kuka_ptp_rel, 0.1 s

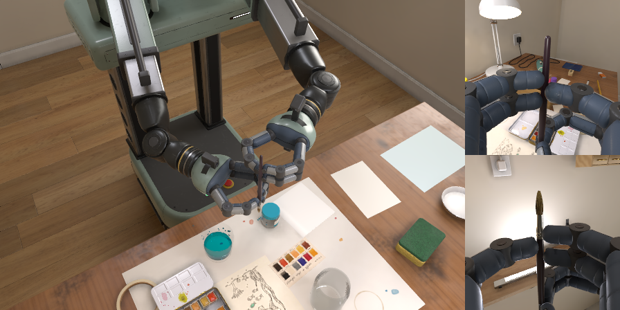R joints 13 69 73 115 -43 148, 718 -170 207, 90 43 0, -43 90 0, 3, tips 0 -12 130, 12 8 131, -12 8 130. L joints -13 81 160 95 -50 -11, 718 -179 289, 45 -89 -3, -89 -45 -1, 1, tips 0 11 129, 12 -7 130, -12 -7 131. Torso joints 627. Camera 1035 -422 798, -56 33 -76, 51 86 0

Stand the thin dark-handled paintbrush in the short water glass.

R: GRIP(9.7)
R: SET_thumb({thumb_x 0.0, thumb_y -2.3, thumb_z 0.2})
R: SET_index({index_x 0.0, index_y 2.2, index_z 0.2})
R: SET_middle({middle_x 0.0, middle_y 2.6, middle_z 0.1})
L: GRIP(0.0)
